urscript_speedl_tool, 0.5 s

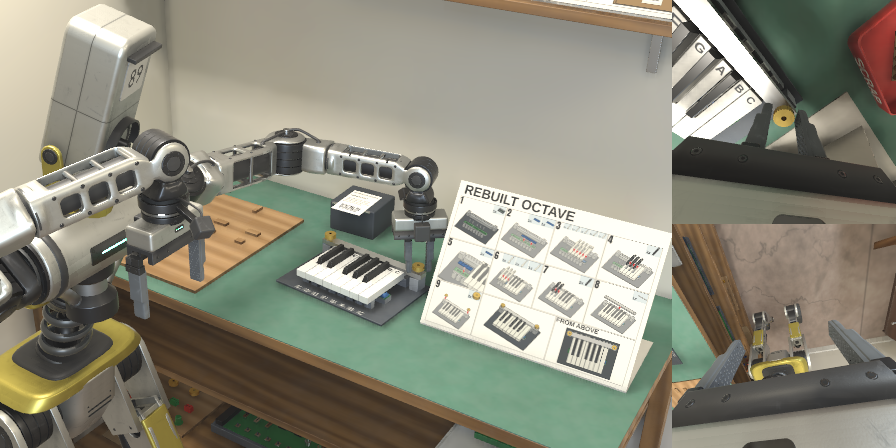R -223 692 1132, 0 100 0, -52 0 -86, 110. L 195 968 1701, 4 100 -3, 100 -3 7, 31. Base. Camera 1033, 1 46 89, 100 -2 0

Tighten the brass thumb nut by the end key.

speedl(in_tool([0.000, 0.000, 0.000, 0.00, 0.00, 0.00]), a=5) # right
rq_move(0) # right
speedl(in_tool([0.000, -0.001, 0.000, 0.01, 0.00, 0.87]), a=5) # left
rq_move(255) # left
set_base([0.000, 0.000, 0.000])
